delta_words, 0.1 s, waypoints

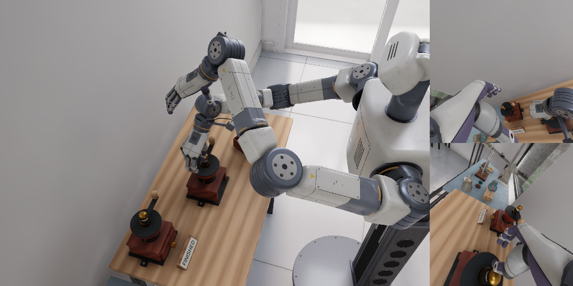R -121 1122 871, 0 100 0, -57 0 -82, 34, tips 15 24 124, 24 73 126, 7 73 125, -10 40 66, -22 39 60. L -109 786 826, 0 100 0, 100 0 -7, 96, tips 15 12 123, 21 -106 124, 4 -106 125, -13 -107 122, -28 -104 102. Base. Camera 1333, -4 76 65, 100 6 0

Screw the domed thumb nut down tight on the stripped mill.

R right 2 down 2 away 1 ccw 1 open 5t490495499i500500500m500500500r500500500l500500500 L left 1 down 1 away 2 tipaway 0 B500500500
